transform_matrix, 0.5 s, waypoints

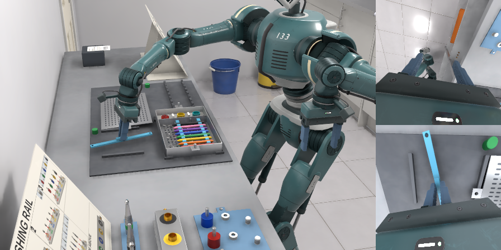R 659 -97 44, 20 -3 -98, -7 -100 2, 11. L 293 442 172, 0 0 -100, 94 -34 0, 75. Base. Camera 1119 1200 785, -43 -78 -46, -87 49 -1
right matrix: 0.977 -0.071 0.199 0.659 -0.066 -0.997 -0.029 -0.097 0.201 0.015 -0.979 0.044; gripper: 0.011
left matrix: 0.340 0.941 0.000 0.293 0.941 -0.340 -0.001 0.442 -0.001 0.000 -1.000 0.172; gripper: 0.075
base: 0.000 0.000 0.000

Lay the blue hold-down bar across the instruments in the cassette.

right matrix: 0.922 -0.338 0.189 0.624 -0.329 -0.941 -0.079 -0.084 0.205 0.011 -0.979 0.084; gripper: 0.006
left matrix: 0.340 0.941 0.000 0.293 0.941 -0.340 -0.001 0.441 0.000 0.001 -1.000 0.173
